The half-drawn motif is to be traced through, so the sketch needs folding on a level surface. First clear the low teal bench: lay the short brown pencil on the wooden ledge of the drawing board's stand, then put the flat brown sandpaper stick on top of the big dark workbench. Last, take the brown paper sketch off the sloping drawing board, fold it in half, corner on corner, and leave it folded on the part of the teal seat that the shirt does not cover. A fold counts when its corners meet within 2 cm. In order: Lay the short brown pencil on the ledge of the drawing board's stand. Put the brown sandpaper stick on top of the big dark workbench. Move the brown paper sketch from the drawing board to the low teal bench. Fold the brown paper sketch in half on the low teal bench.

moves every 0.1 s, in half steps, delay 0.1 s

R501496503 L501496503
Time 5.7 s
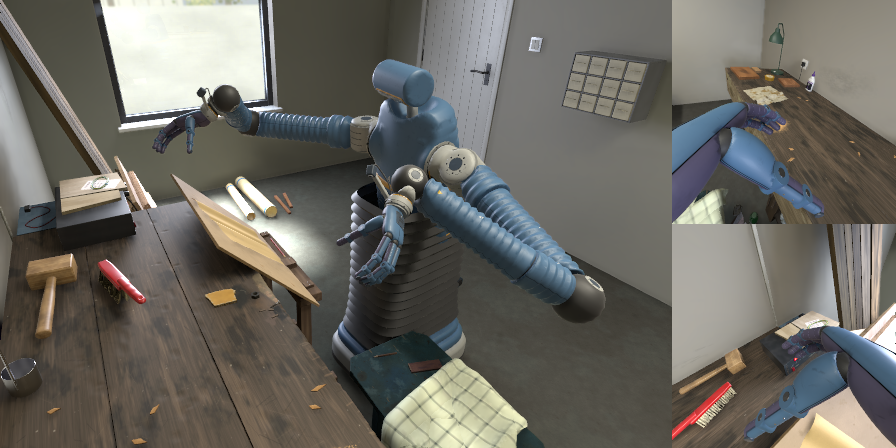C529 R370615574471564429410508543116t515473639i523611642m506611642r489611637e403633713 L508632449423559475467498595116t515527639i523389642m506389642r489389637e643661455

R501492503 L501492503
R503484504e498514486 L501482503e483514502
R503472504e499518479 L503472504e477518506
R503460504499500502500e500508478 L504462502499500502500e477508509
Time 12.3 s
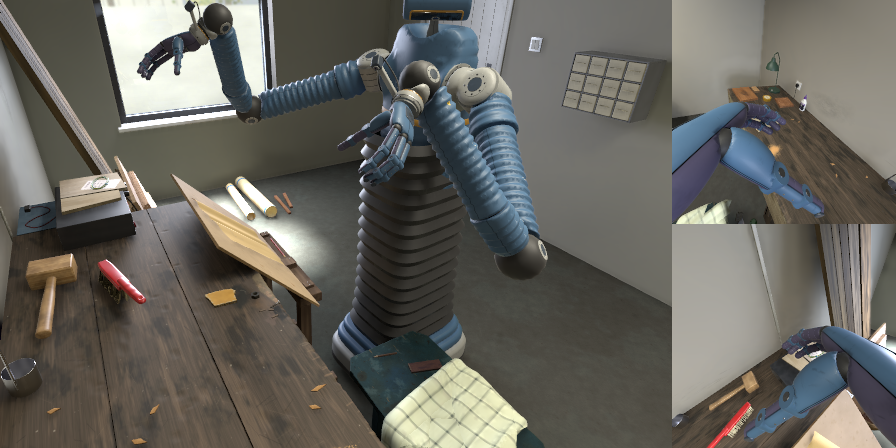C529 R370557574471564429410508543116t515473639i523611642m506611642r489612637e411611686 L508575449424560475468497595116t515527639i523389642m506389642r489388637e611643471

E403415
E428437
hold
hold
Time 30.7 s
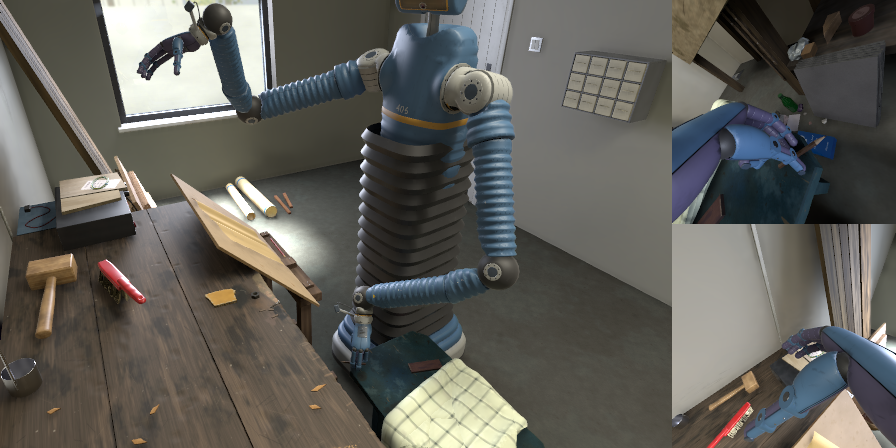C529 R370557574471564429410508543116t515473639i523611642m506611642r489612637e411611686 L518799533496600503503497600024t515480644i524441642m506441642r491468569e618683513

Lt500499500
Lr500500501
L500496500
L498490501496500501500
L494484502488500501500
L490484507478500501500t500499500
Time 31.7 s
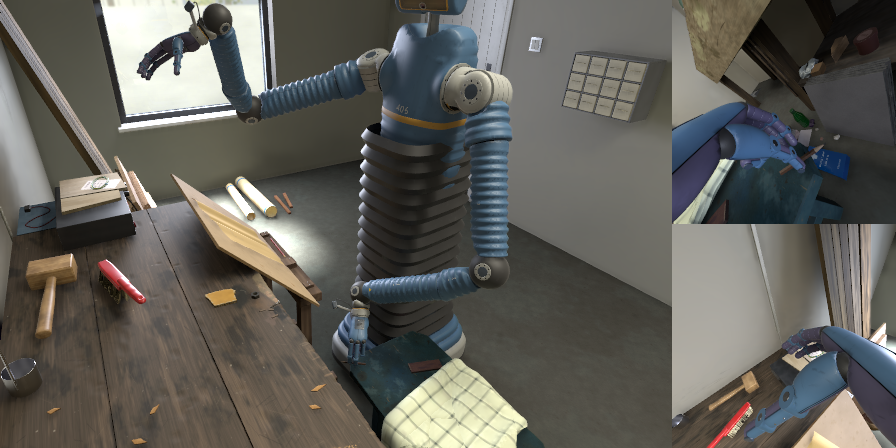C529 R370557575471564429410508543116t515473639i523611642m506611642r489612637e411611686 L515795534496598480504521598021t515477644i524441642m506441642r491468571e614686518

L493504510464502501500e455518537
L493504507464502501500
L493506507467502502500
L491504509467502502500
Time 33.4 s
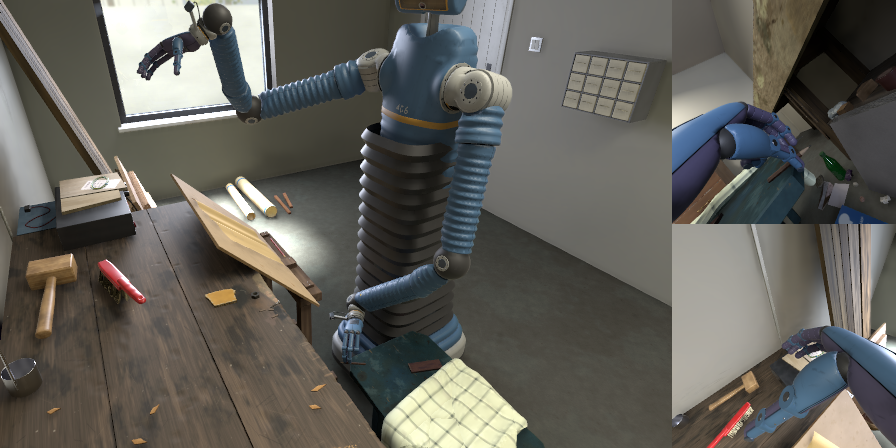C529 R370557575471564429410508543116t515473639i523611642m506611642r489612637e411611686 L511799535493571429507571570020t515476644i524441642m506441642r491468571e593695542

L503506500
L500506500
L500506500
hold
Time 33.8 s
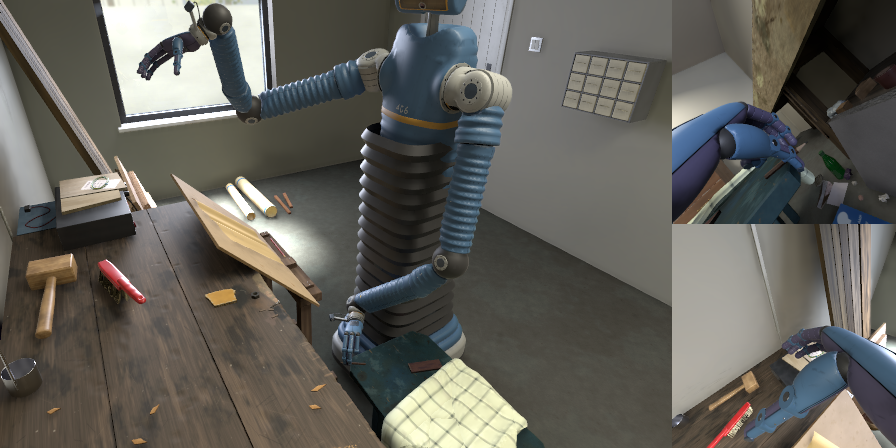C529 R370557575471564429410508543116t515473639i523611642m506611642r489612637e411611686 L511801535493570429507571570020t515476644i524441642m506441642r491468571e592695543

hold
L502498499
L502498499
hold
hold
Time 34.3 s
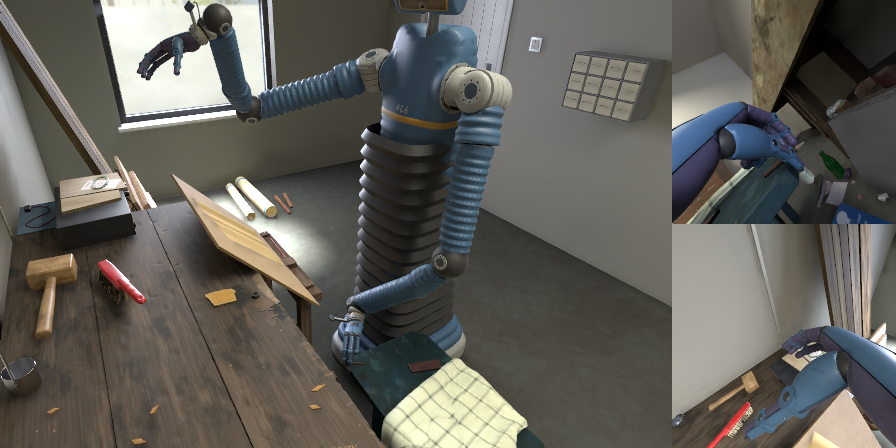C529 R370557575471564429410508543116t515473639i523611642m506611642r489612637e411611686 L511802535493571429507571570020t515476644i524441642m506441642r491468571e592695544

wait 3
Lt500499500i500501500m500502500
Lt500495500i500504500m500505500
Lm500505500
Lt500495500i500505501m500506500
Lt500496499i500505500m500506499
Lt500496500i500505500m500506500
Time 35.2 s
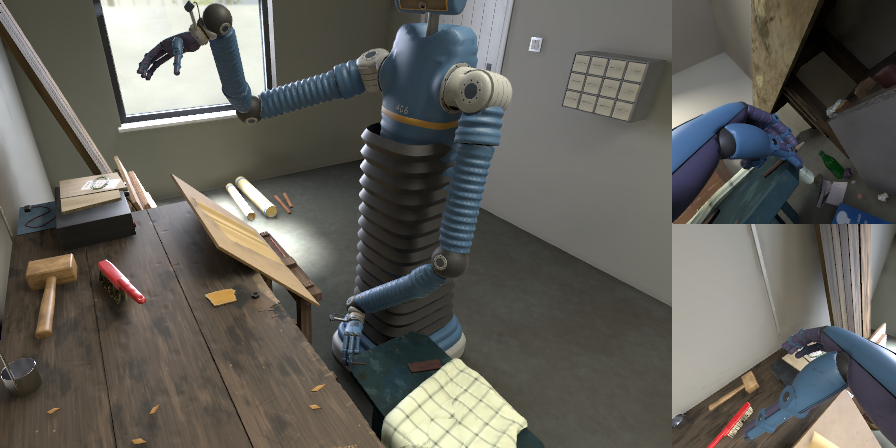C529 R370558575471564429410508543116t515473639i523611642m506611642r489612637e411611686 L511802535493571429507571570011t515472644i524445642m506446642r491468571e592695544

Lt500501500i500506500m500501500
Lt500498500i499502499m500502499
Lt501493499i499502498m500503497r500500498
Lt501489499i499501498m500505497r500500496
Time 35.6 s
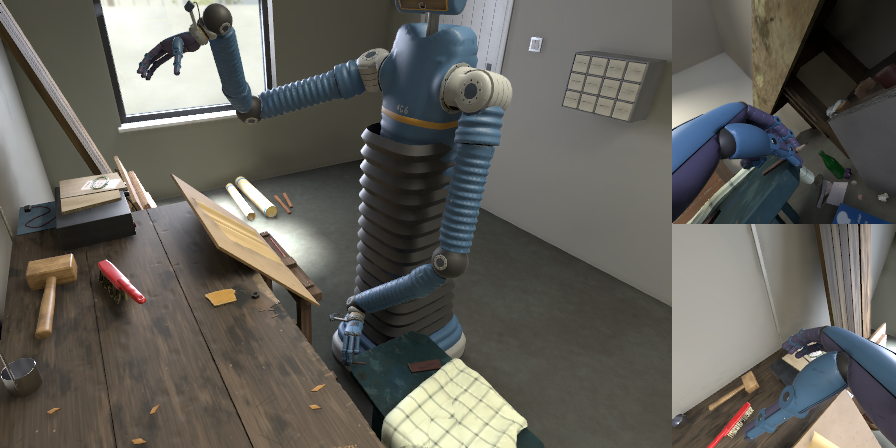C529 R370557575471564429410508543116t515473639i523611642m506611642r489612637e411611686 L511801535493570429507571570007t515471644i524450643m506448643r491468571e592695544

Lt501489499i499504498m499506497
Lt500492500i499506498r500499496
Lr500499496
hold
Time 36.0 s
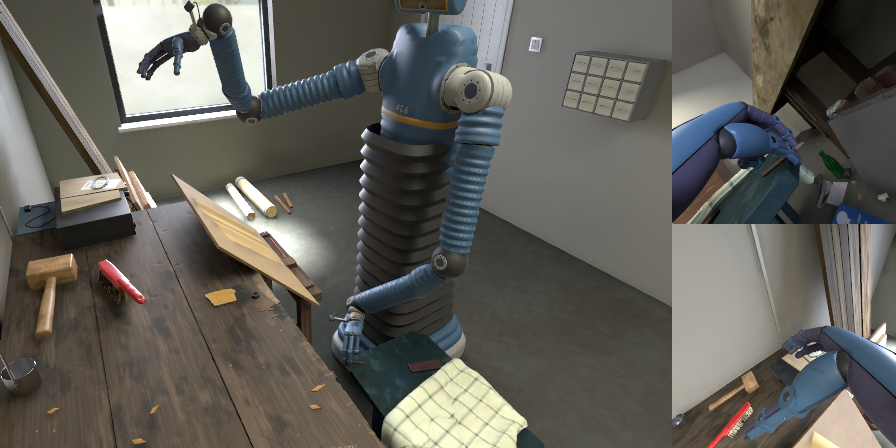C529 R370558575471564429410508543116t515473639i523611642m506611642r489612637e411611686 L511802535493571429507571570004t515468644i524448642m506448642r491468566e592695544

Lr500499497
Lr500499497
L502480499504502499500e505494476
L502458499507504500500m500506498r500499497e519486452
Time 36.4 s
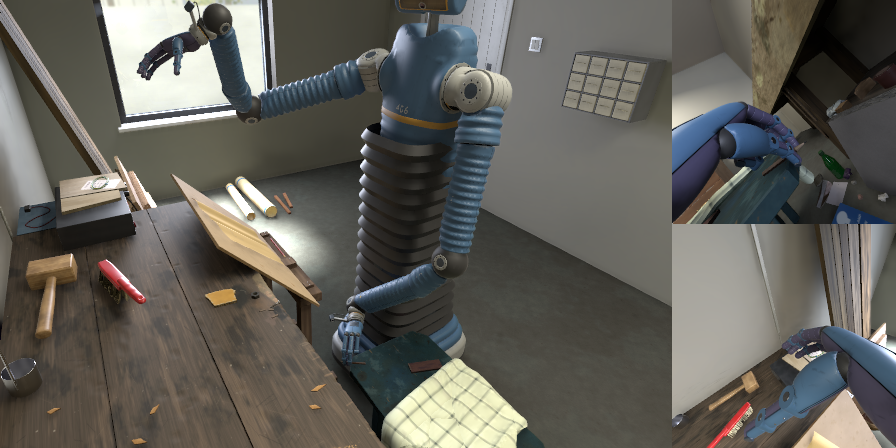C529 R370557575471564429410508543116t515473639i523611642m506611642r489612637e411611686 L511801535493571429507571570004t514468644i524449642m506448642r491466562e592695544

L502428496510508500500e537478429
L503408500513512498500t501491499m500505498r500499497e558476424
L502396506515514497500e580480440
L499392513515516497500e584484459
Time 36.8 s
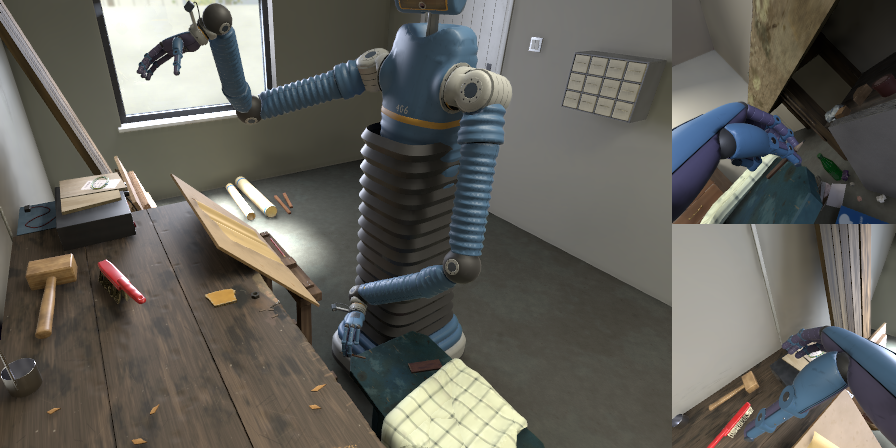C529 R370557574471564428410508543116t515473639i523611642m506611642r489612637e411611686 L511788535490576436512565575004t514468644i524449642m506449643r491465559e600691530

L497390520513518498500
L493390525512520496500
L489394530512522496500e522470445
L490398534512524496500e511470447
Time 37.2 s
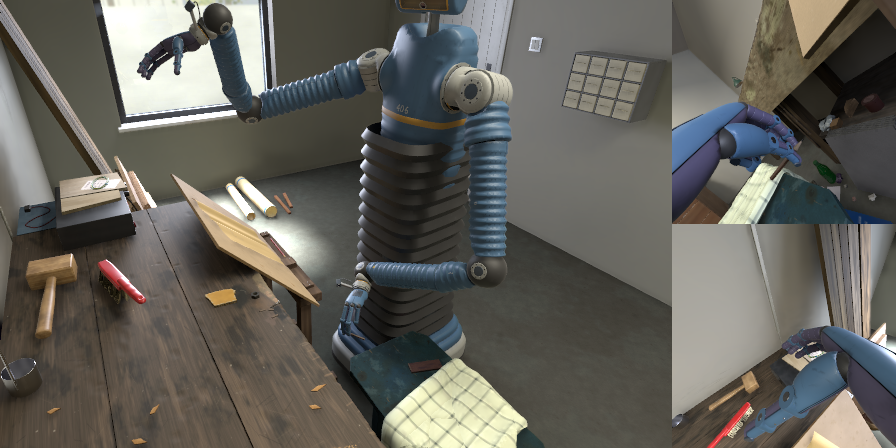C529 R370557575471564428410508543116t515473639i523611642m506611642r489612637e411611687 L509766540485583446524556579004t514468644i524449642m506449643r491465557e614686520

L486402539512524496500e504474455
L480404544514524495500e497478465
L471412553513526493500e484484474
L464422560513526493500e470490482
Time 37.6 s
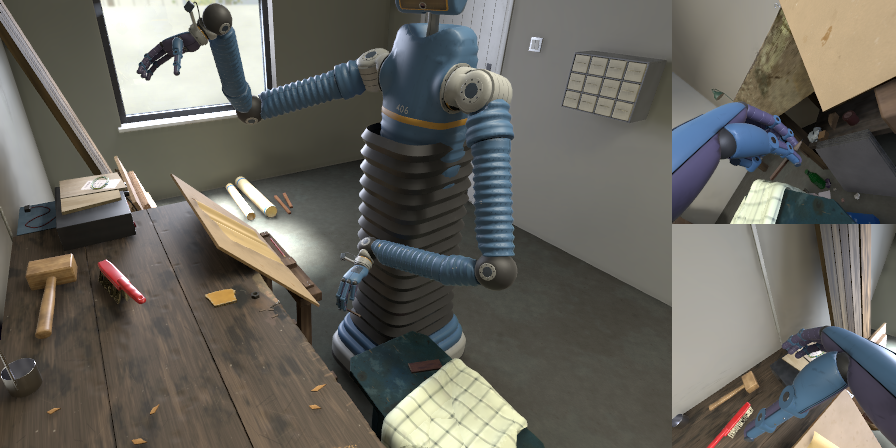C529 R370558574471564429410508543116t515473639i523611642m506611642r489612637e411611686 L506746549479588457540547579004t514468644i524449642m506449643r491465557e616681510

L456436569513526493500e458498493
L447448573513528493500e450502502
L442460576513526493500e444506511
L438468579513526493500e436508517
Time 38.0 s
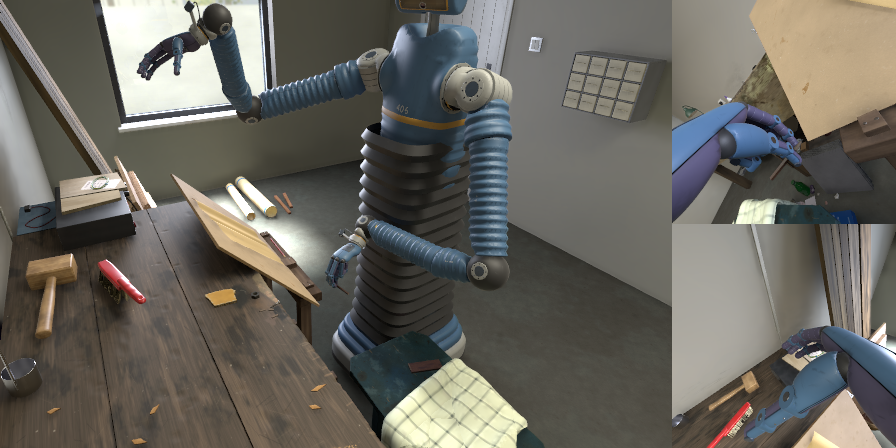C529 R370558575471564429410508543116t515473639i523611642m506611642r489612637e411611687 L496732564477593470557538573004t514468644i524449642m506449643r491465557e608680508

L438476579513526493500e435508520
L437480577513526493500e432508522
L433492575514524495500e434506525
L431508572515524497500e435506527
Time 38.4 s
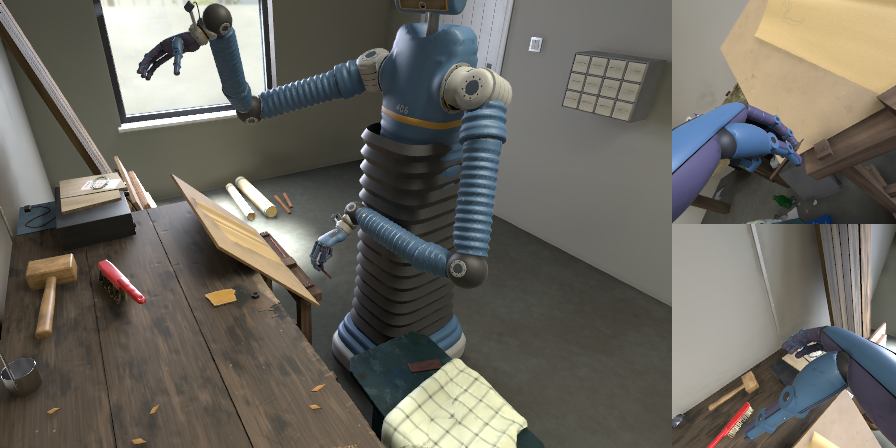C529 R370558575471564429410508543116t515473639i523611642m506611642r489612637e411611686 L482727581478596482572528563004t514468644i524449642m506449643r491465557e594682512

L434528562513522498500e446504524
L439542549511518502500e455504523
L453540534510514503500
L469530522508510501500
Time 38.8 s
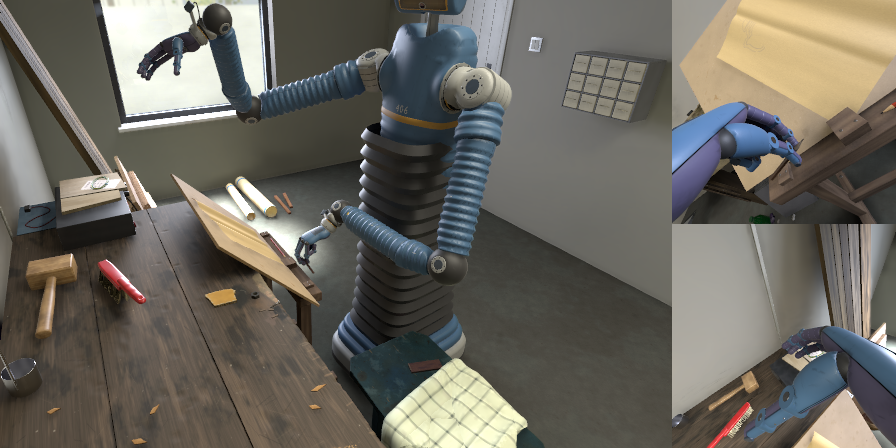C529 R370558575471564429410508543116t515473639i523611642m506611642r489612637e411611686 L468733595478597494581522554004t514468644i524449642m506449643r491465557e582683518

L487516509
L497504502
hold
hold
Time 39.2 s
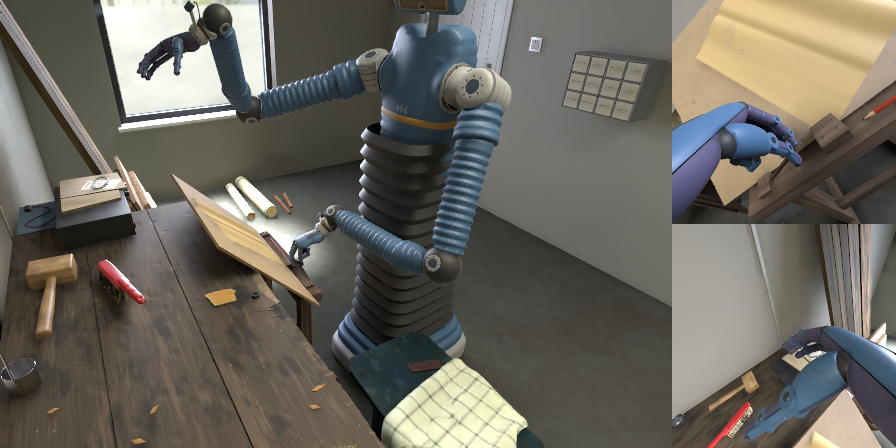C529 R370557575471564429410508543116t515473639i523611642m506611642r489612637e411611686 L463737599477597499584520551004t514468644i524449642m506449643r491465557e579683520

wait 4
Lt502491500r500499500
L502496499
hold
hold
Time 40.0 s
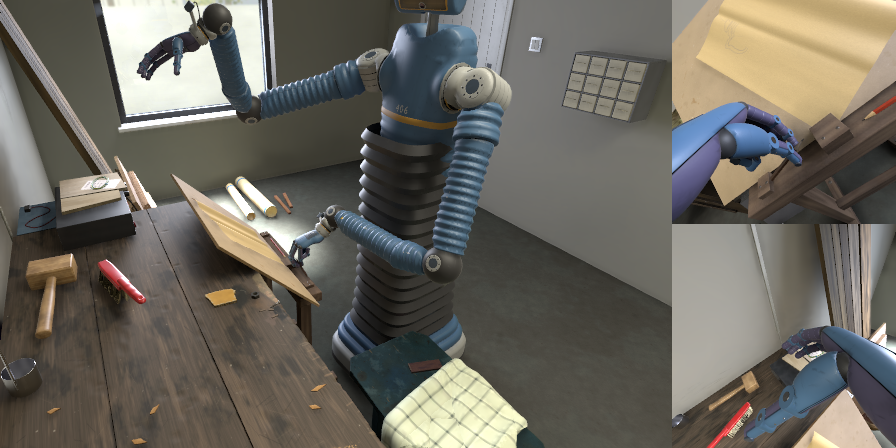C529 R370558575471564429410508543116t515473639i523611642m506611642r489612637e411611686 L463737599477597499584521551004t515468644i524449642m506449643r491464557e579683520

L503496500
hold
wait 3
L502504499498500494500
L502512499498500487500
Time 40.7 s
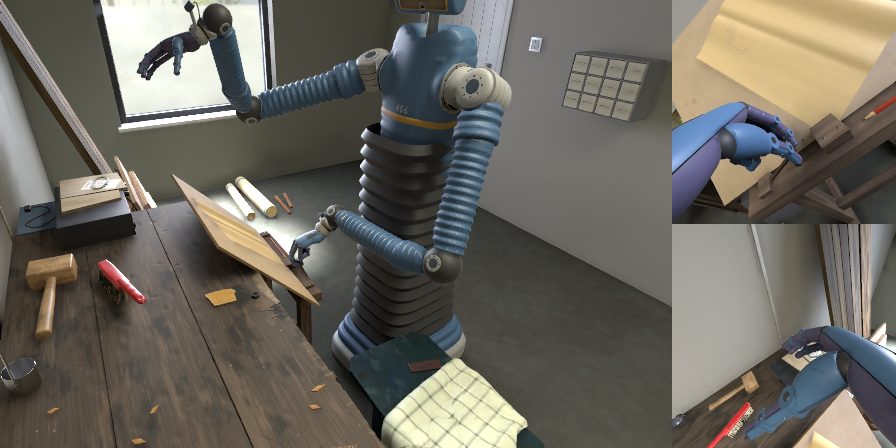C529 R370557575471564429410508543116t515473639i523611642m506611642r489612637e411611686 L463737599477597499584520551004t515468644i524449642m506449643r491464557e579683520

L502518499499500486500
L502522499498498487500
L502522499e486500508
L503516500
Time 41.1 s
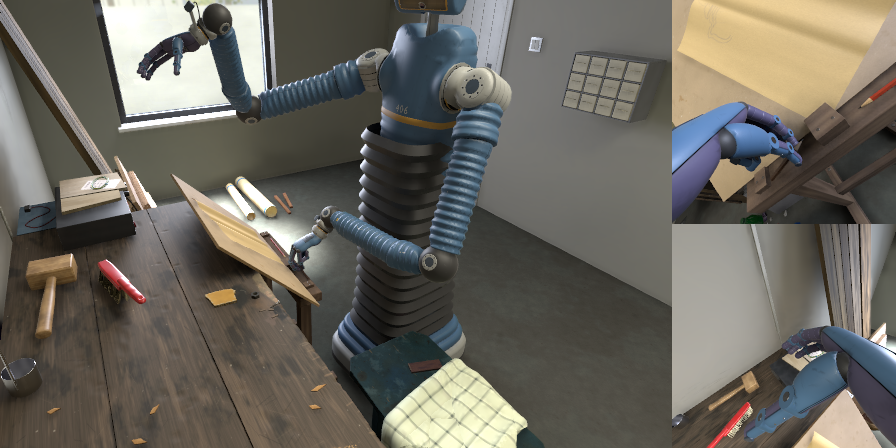C529 R370558575471564429410508543116t515473639i523611642m506611642r489612637e411611686 L464742599487599497585512551004t515468644i524449642m506449643r491464557e577684522

L502508499500500500500
hold
hold
hold
L502498499
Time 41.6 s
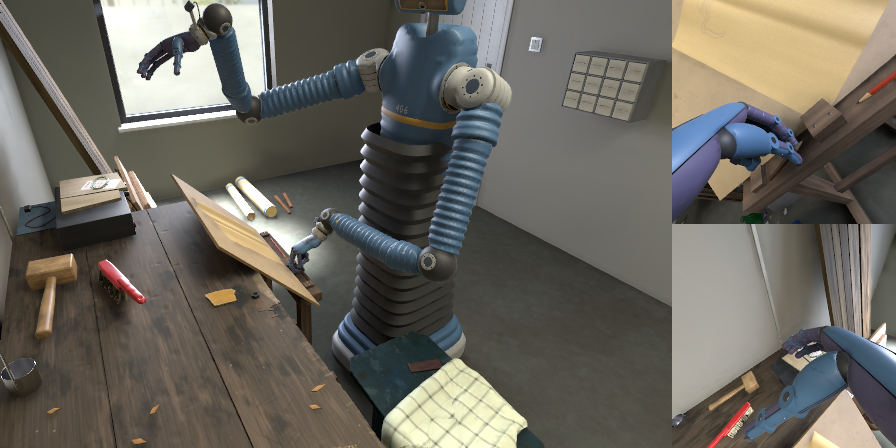C529 R370557575471564429410508543116t515473639i523611642m506611642r489612637e411611686 L464744599488599497585512551004t515468644i524449642m506449643r491464557e576684522

L502502499
L503504500
L501504502
L501506502
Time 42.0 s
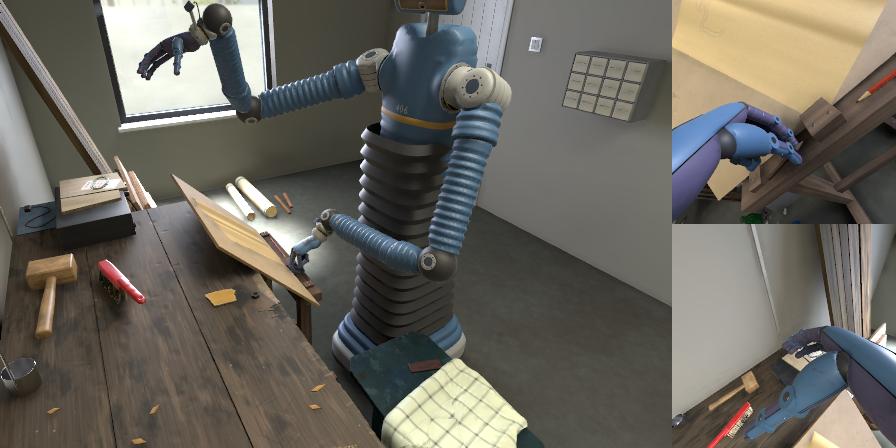C529 R370558575471564429410508543116t515473639i523611642m506611642r489612637e411611686 L464745599488599497585512551004t515468644i524449642m506449643r491464557e576684522

L502506499
L502496499
hold
hold
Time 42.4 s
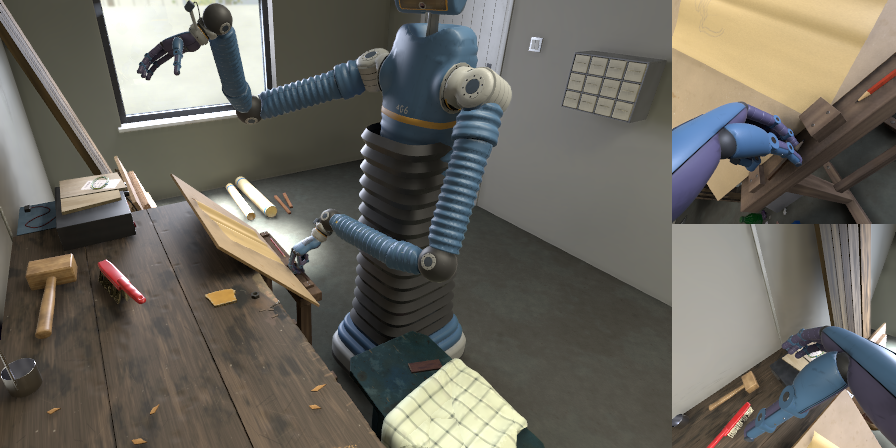C529 R370557575471564429410508543116t515473639i523611642m506611642r489612637e411611686 L464745599488599497585512551004t515468644i524449643m506449642r491464557e576684523

hold
hold
Lt500491499m500504498
Lt500501500i500498500m500498500
Lt501500500
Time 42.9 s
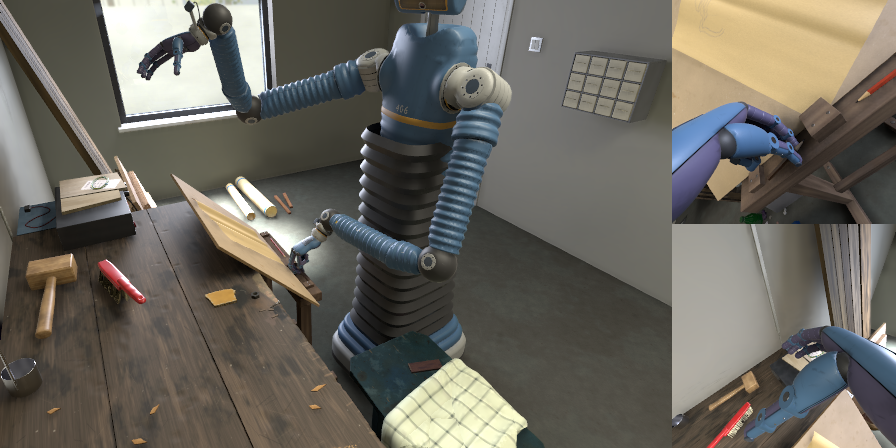C529 R370557575471564429410508543116t515473639i523611642m506611642r489612637e411611686 L464745599488599497585512551004t515468644i524449643m506449642r491464557e576684523

L503498500t501500500i500498500m499498500
Lt500499500i499498500m499498500
Li499498500m499498500
Li499498500m500498500
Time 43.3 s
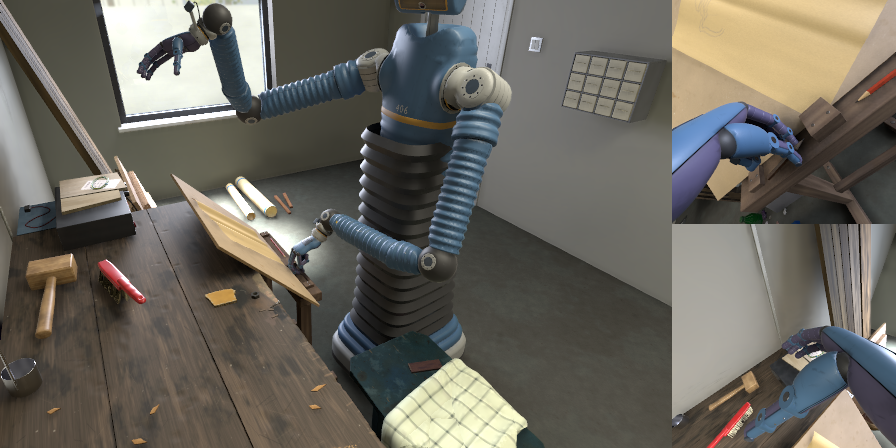C529 R370558575471564429410508543116t515473639i523611642m506611642r489612637e411611686 L464745599488599497585512551008t515468644i524445643m505446643r491464557e576684523

Li500498500m501498500
L502498499i500498499m501498499
Lm501498499
Li501498499m500498499
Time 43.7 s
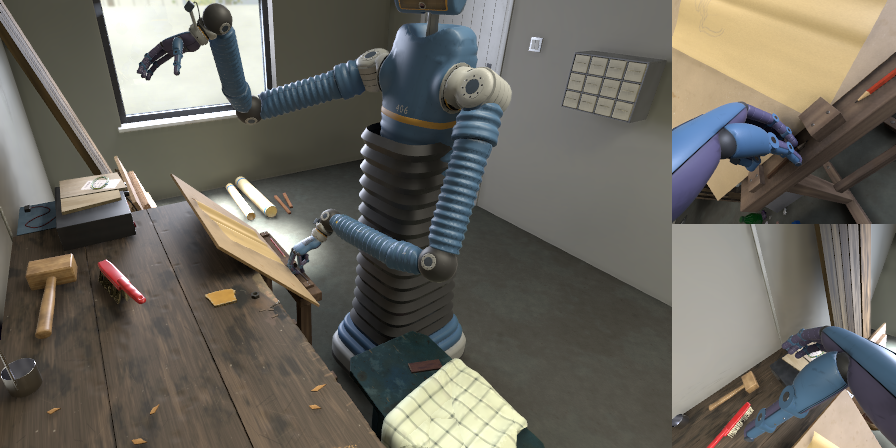C529 R370557575471564429410508543116t515473639i523611642m506611642r489612637e411611686 L464745599488599497585512551010t515468644i524443642m506443642r491464557e576684523

Li501497500m500497500
Li501497500m500496500
Li501496501m500496501
Li500497501m500495502
Lm500495502
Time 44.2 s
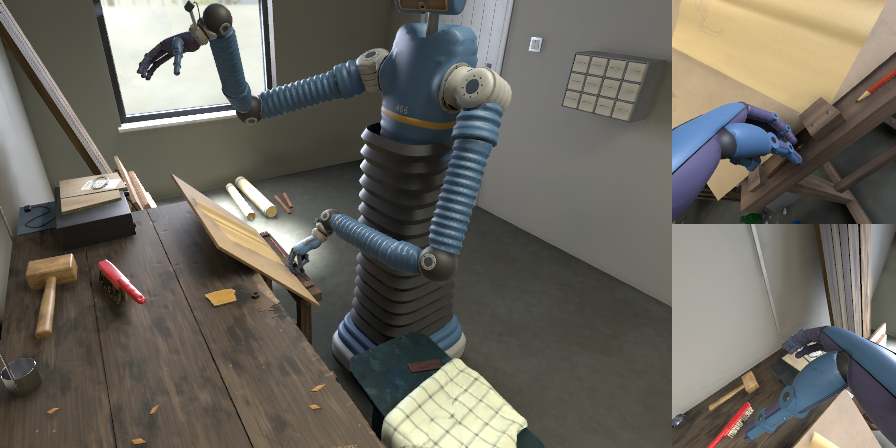C529 R370557575471564429410508543116t515473639i523611642m506611642r489612637e411611686 L464745599488599497585512551013t515468644i525438642m506441641r491464557e577684523

Li500499500
Lm500495502
hold
L502496499m500493502
L502482499t500501500
L506466498
L520452500499500506500m500497500
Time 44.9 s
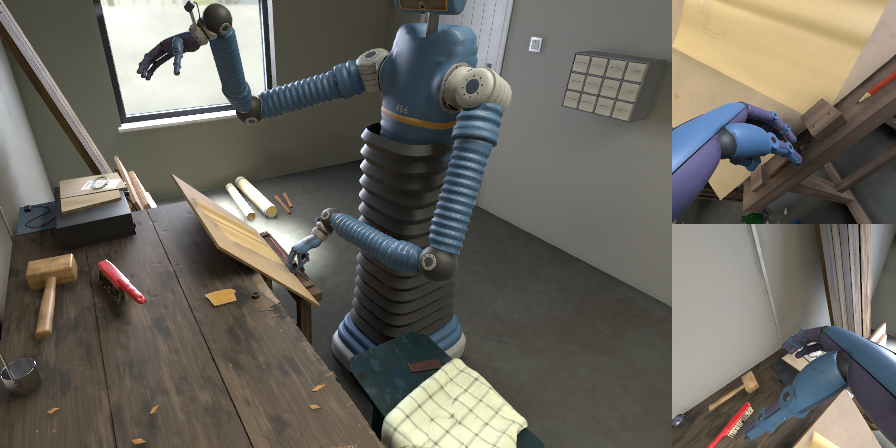C529 R370558575471564429410508543116t515473639i523611642m506611642r489612637e411611686 L464743599488599497585512551017t515468644i525437643m506434644r491464557e577684523

L536448502497500512500i499499500m500501499e522496482
L540456501495500511500e522496482
L530468501496500508500i499499500m500502499e516498488
L517484500
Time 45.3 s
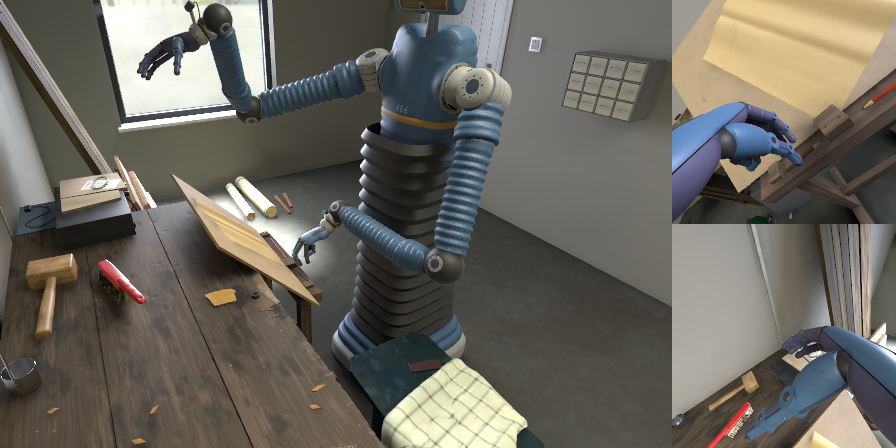C529 R370557575471564428410508543116t515473639i523611642m506611642r489612637e411611686 L470734599481598494584519551018t515468644i524436643m506434643r491464557e581683519

L507494500500500503500
Li499500499
hold
Lt501488499i499496499m500496499r499501503
Lt502482499i499492502m500495501
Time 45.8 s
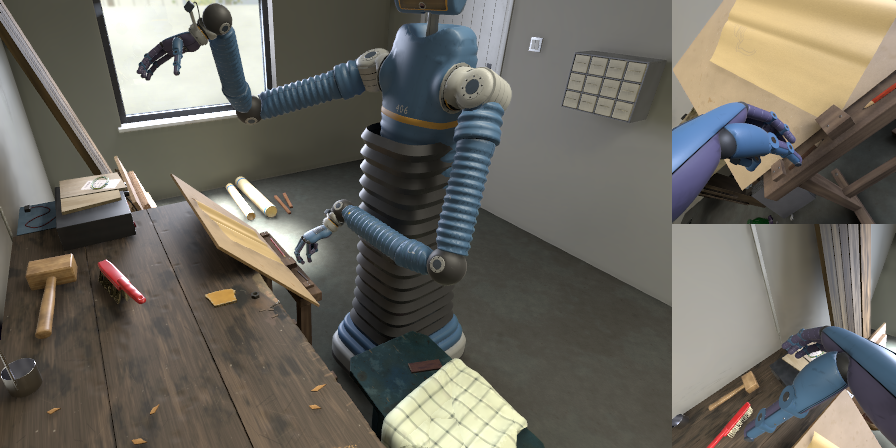C529 R370558575471564429410508543116t515473639i523611642m506611642r489612637e411611686 L471733599479598494584521551018t515468644i523436642m506435642r491464557e582683518

Lt502483498m499492502r500501503
Lt502490499i498492501m499492502r500501502
Li499492501m500492502r500501502
Li499492501m500492502r500502502
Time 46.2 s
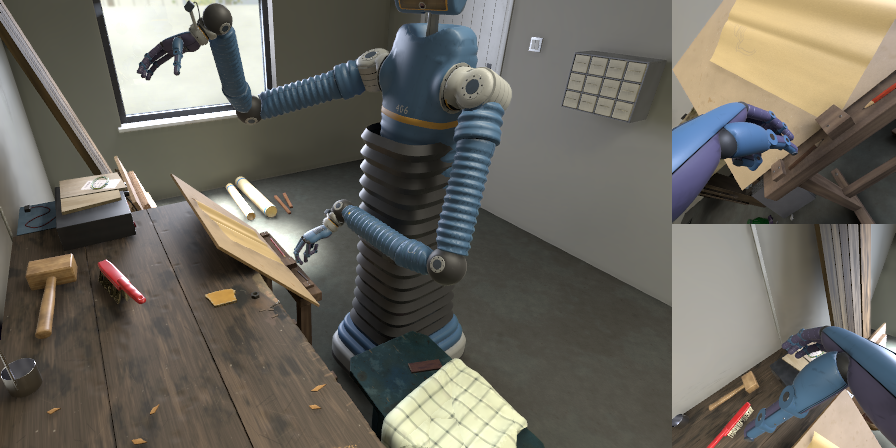C529 R370557575471564429410508543116t515473639i523611642m506611642r489612637e411611686 L471733599479598494584521551008t517450642i522427644m505427644r490466561e582683518

Li500492501m500492502
Li500492500m500492501r500502501
Li501492500m500492501r500502501
Li501492500m500492501
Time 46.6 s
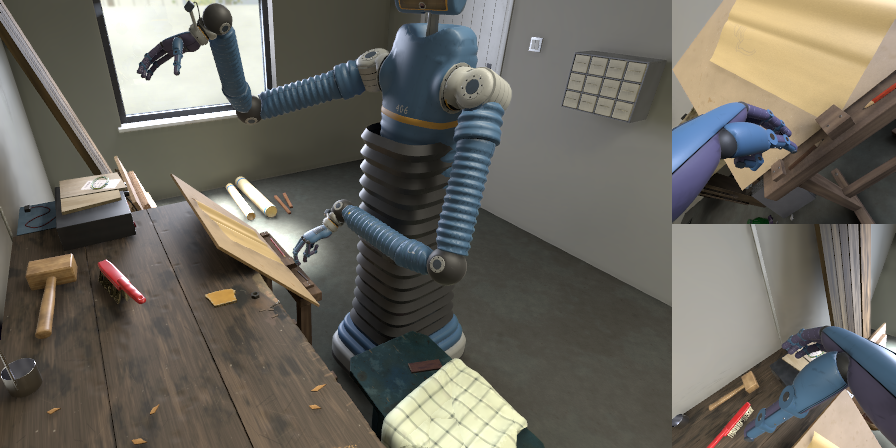C529 R370557575471564429410508543116t515473639i523611642m506611642r489612637e411611686 L471733599479598494584521551017t518448642i521417645m505417646r490468563e582683518

Li501492500m500492501r501502501
Li500492499m500492500r501502502
Li500492499m500492500
L503498498i500492499m500492500r500502502
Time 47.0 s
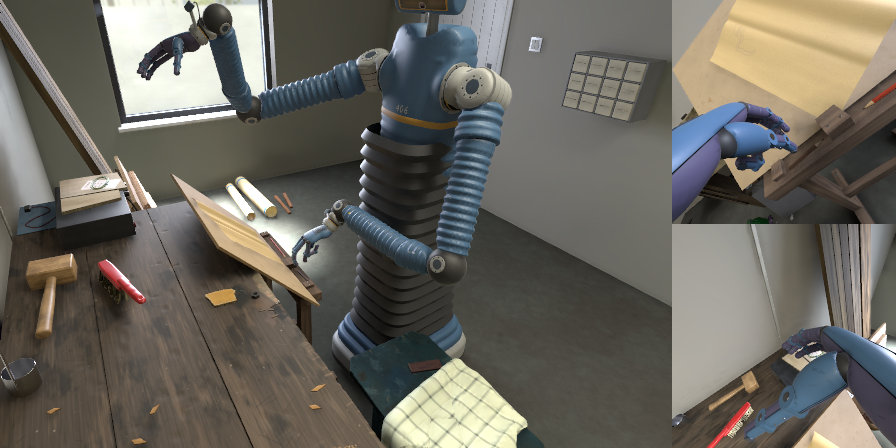C529 R370557575471564429410508543116t515473639i523611642m506611642r489612637e411611686 L471733599479598494584521551027t518448642i522406644m506407647r491470565e582683518

L516498484498496501500i501492499m500492500
L530500466498492501500i501492499m500492499r500502502
L547504446497490502500i501492499m500493499e545492470
L561506431495486504500i500492498m500494499r500502502e558486461
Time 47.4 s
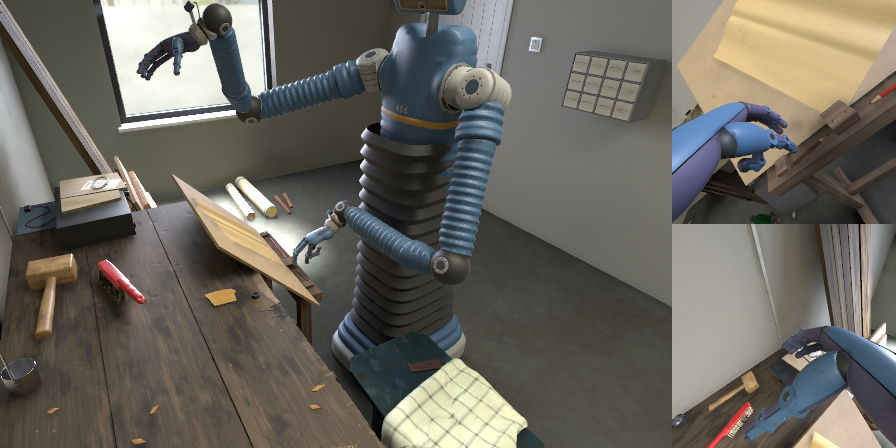C529 R370558575471564428410508543116t515473639i523611642m506611642r489612637e411611686 L474733595479598493582521553037t518448642i523396643m506397647r491472567e586683517

L570508423492484503500i500492498m500494498e568484461
L570506420492484503500i500492498m500494498r500502502e572482463
L570508420494482502500m500494498e572480463
L572510421495482504500i501496499m500494498r500501502e570480464
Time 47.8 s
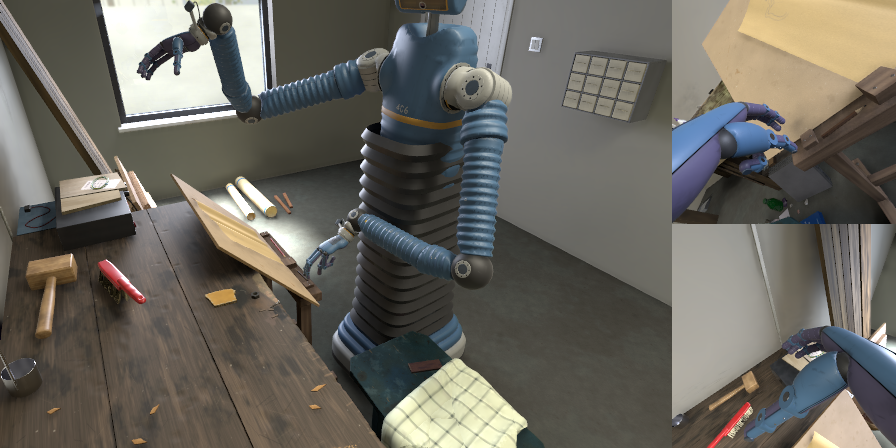C529 R370557574471564429410508543116t515473639i523611642m506611642r489612637e411611686 L486735581478597487576525559045t518448642i523387641m506390645r491474569e600680508

L573512423495482504500m500494498r500501502e571478469
L574514425496482501500e571476471
L576516428497480500500e570474477
L577520430500478500500e568474478
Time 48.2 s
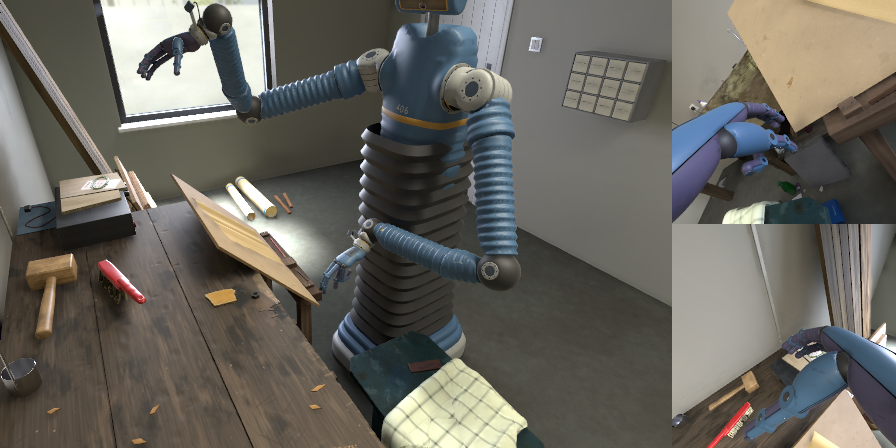C529 R370557574471564428410508543116t515473639i523611642m506611642r489612637e411611686 L503738562479596480566529569052t518448642i524382640m506381643r491476571e616675501

L581522434502478499500e568476481
L583524438503476498500e566476485
L584528442505476496500e563474489
L582532443508474497500e562472490
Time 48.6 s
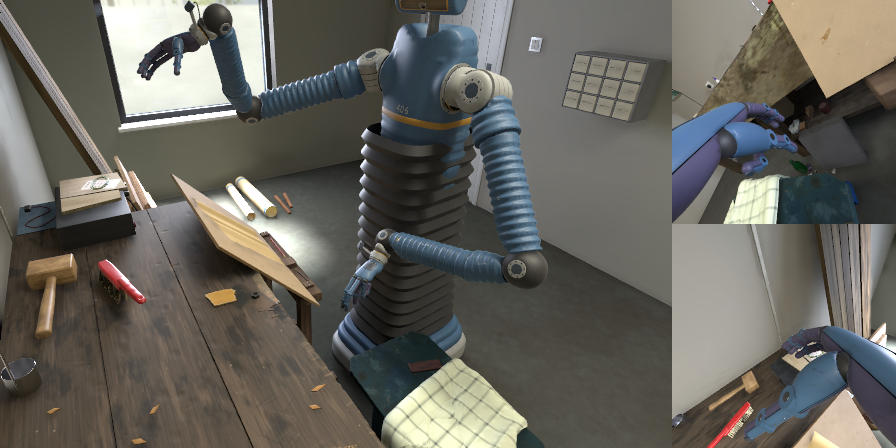C529 R370558574471564429410508543116t515473639i523611642m506611642r489612637e411611686 L520743548483596479554527580052t518449642i524382640m506381642r491476572e631669497

L586536448509474496500e559474492
L587538452509472496500e556474492
L589538456511472495500e553472494
L587540457513472493500e553470494
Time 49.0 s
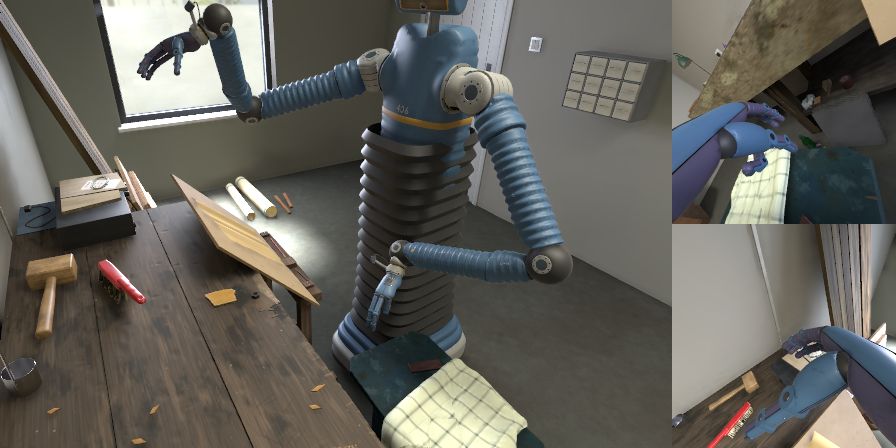C529 R370558574471564429410508543116t515473639i523611642m506611642r489612637e411611686 L538751536489598482538520590052t518449642i524382640m506381642r491476572e645663495

L588542459513472493500e550470494
L588542461513472493500e545472494
L587548474514470495500e541480502
L585554491512468496500e535492512
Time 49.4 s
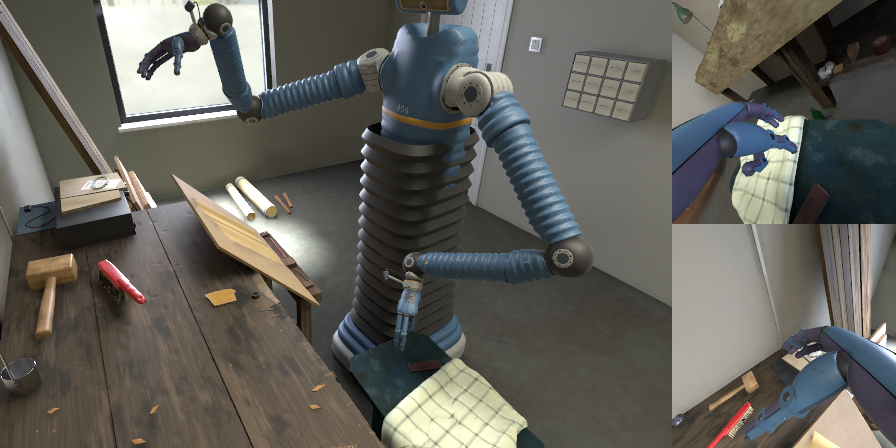C529 R370557574471564429410508543116t515473639i523611642m506611642r489612637e411611686 L558761528496599491519510598052t518449642i524382640m506381642r491476572e656656493

L578560516509468499500e527512527
L565564539507470503500e518528542
L553564556505472504500e512540551
L540558560504474502500e506542553
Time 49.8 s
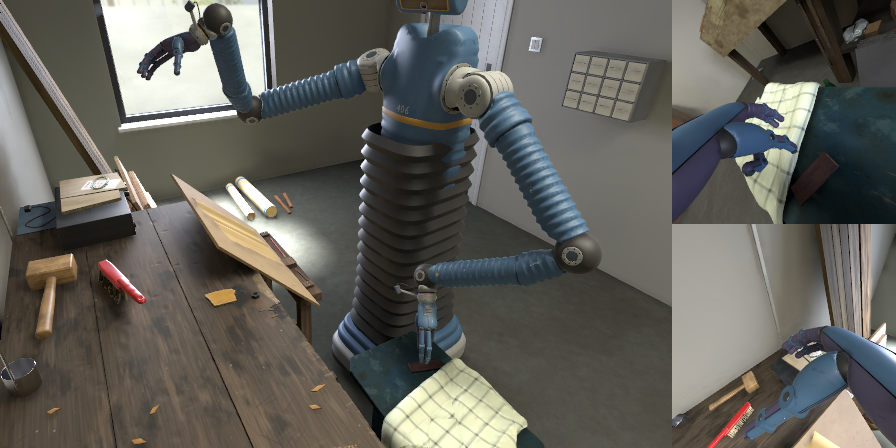C529 R370557574471564429410508543116t515473639i523611642m506611642r489612637e411611686 L574774531498600498496502600052t518449642i524382640m506381642r491476572e662657499

L528544549503480500500e502536543
L518526532501488502500
L512512516
L504502505500498500500
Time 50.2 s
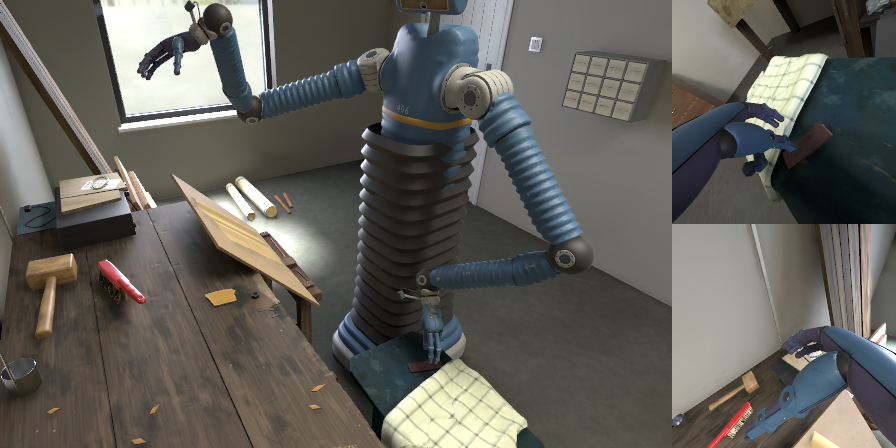C529 R370557574471564429410508543116t515473639i523611642m506611642r489612637e411611686 L581784541496600500481500598052t518449642i524382640m506381642r491476572e663664508

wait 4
L501498502
hold
hold
L494514502
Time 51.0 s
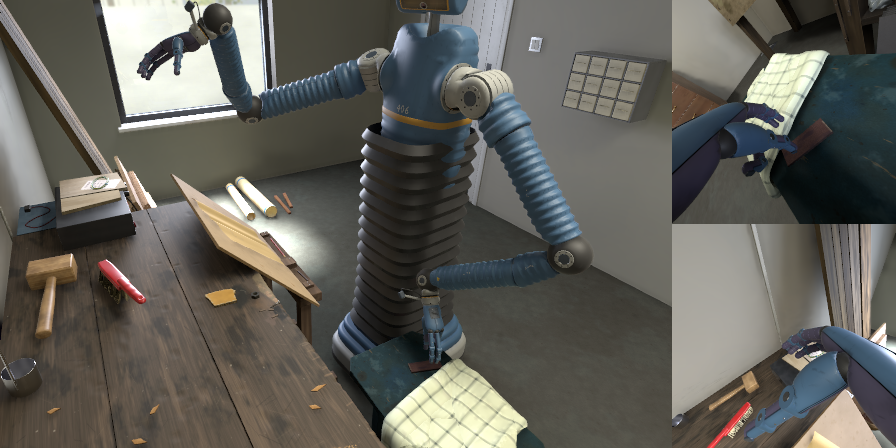C529 R370557574471564429410508543116t515473639i523611642m506611642r489612637e411611686 L581785541497600500480500598052t518449642i524382640m506381642r491476572e663665508

L488532501497498500500
L484544502
L485546503497498500500e471532521
L491538501497498500500e474524516
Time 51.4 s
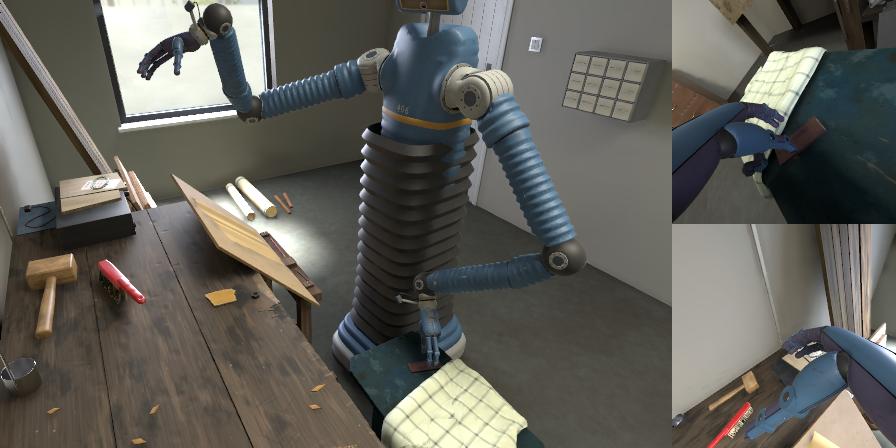C529 R370557574471564429410508543116t515473639i523611642m506611642r489612637e411611686 L579791541497600499480501598052t518449642i524382640m506381642r491476572e661669512

L496528501
L500520500
L500516500
L500508500
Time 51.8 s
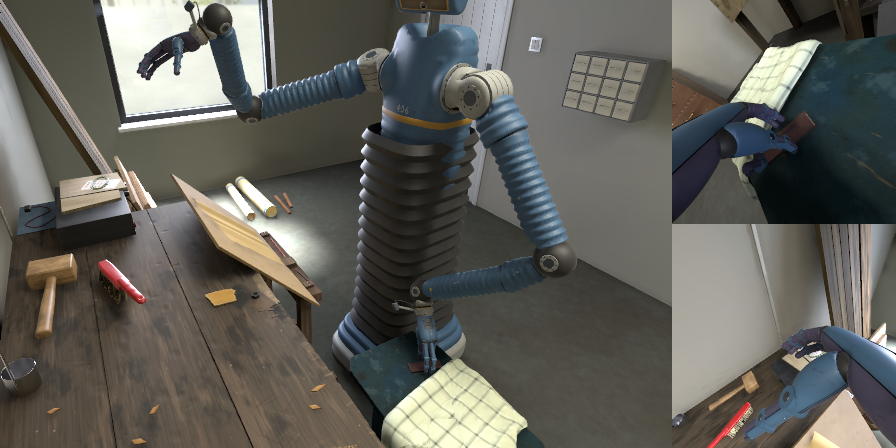C529 R370557574471564429410508543116t515473639i523611642m506611642r489612637e411611686 L577798541497600497479502598052t518449642i524382640m506381642r491476572e657672514

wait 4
Lt500498500
L500500500t500497499
Lt500496499
Lt501495499
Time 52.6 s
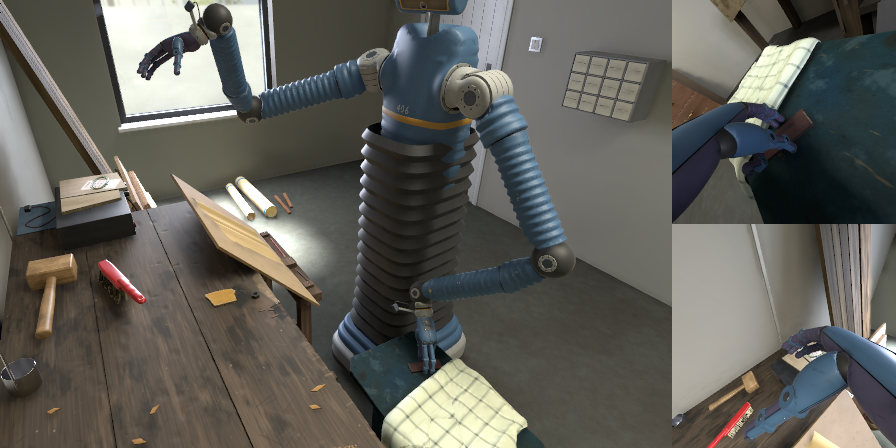C529 R370557574471564429410508543116t515473639i523611642m506611642r489612637e411611686 L577799542497600497479502598051t518447642i524382640m506381642r491476572e657673515

L500498500t501497499m500499500
hold
Lt500502500
Lt499505501
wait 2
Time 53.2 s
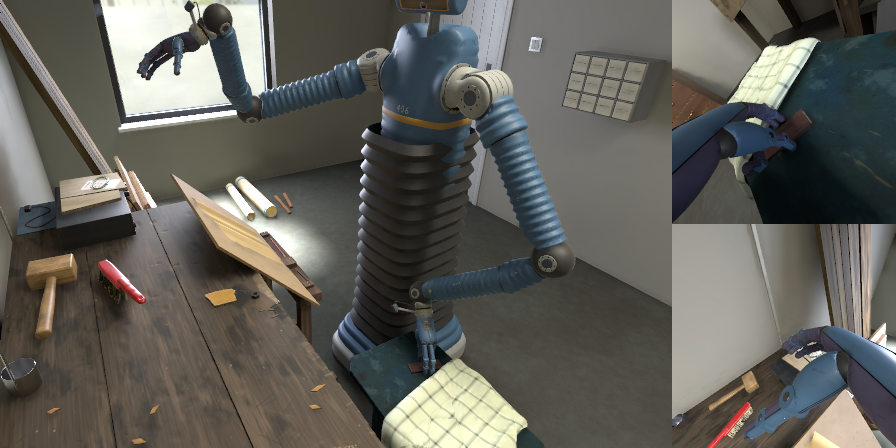C529 R370557574471564429410508543116t515473639i523611642m506611642r489612637e411611686 L577799541497600497479502598049t518445641i524382640m506380642r491476572e657673515

Lt500502501
Lt500504501
Lt500505502
L500498500t499506501
Lt499504501
Lt500499500
Lt501495499
Lt500499499i500508502m500508501
Lt501498499i501508502
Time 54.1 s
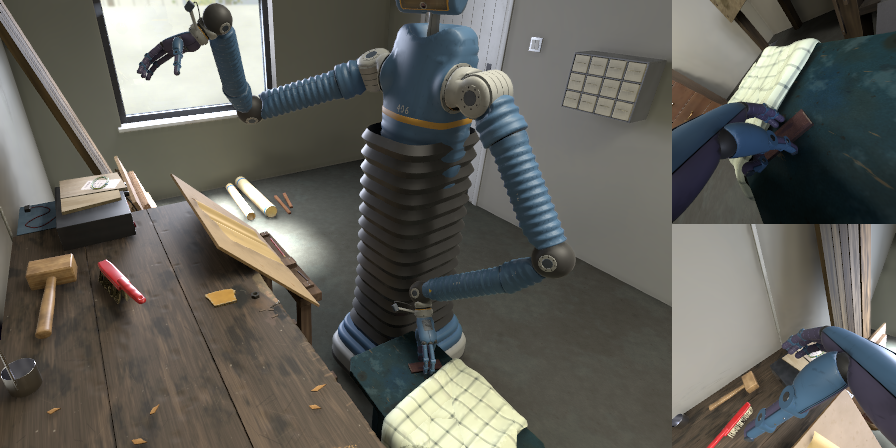C529 R370557574471564429410508543116t515473639i523611642m506611642r489612637e411611686 L577799541497600497479502598054t517450643i524382640m506380642r491476572e657673515

Li501508502m501508501
Li500508502m501508501
Li500508502m502508501
Li499508501m501508501
